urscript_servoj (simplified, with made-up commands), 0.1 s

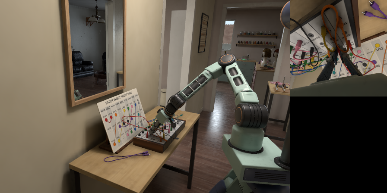R joints 89 56 65 127 -120 41 93, 470 -306 887, 48 -31 -82, 56 83 2, 11. Torso joints 361. Base. Camera 430 883 1450, 8 -96 -28, -100 -9 3
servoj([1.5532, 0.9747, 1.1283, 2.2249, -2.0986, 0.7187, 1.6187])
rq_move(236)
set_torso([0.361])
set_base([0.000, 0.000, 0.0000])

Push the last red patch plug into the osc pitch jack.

servoj([1.5496, 0.9777, 1.1242, 2.2219, -2.0970, 0.7191, 1.6168])
rq_move(255)
